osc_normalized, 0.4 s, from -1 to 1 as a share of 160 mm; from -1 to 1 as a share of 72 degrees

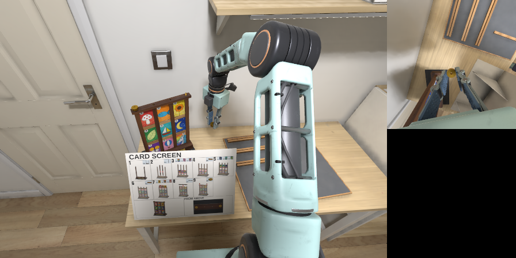R 618 6 228, 0 0 -100, -78 -62 0, 25. Base. Camera 0 130 832, 69 -4 -72, -5 -100 0

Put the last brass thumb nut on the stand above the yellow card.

[-0.081, 0.372, 0.329, -0.001, -0.001, 0.224, 1.00, 0.000, 0.000, 0.000]
